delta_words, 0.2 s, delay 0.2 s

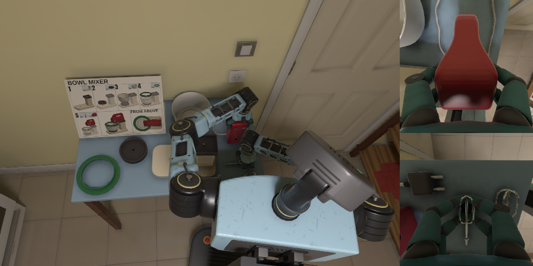R 267 1225 531, 11 99 1, 10 0 -99, 4, tips 19 -10 129, 19 11 130, -19 10 130, -19 -9 129. L 216 1103 672, -1 100 9, 99 0 13, 66, tips 19 41 131, 19 -42 131, -19 -42 131, -19 42 131. Base. Camera 1244, 3 87 49, 100 -4 0

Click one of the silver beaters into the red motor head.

R left 3 up 35 near 3 tipnear 2 cw 5 tipleft 2 close 4t500519489i500470482m500472482r500528483 L up 2 tipaway 0 close 15t500476496i500536492m500537492r500463492 B500500500
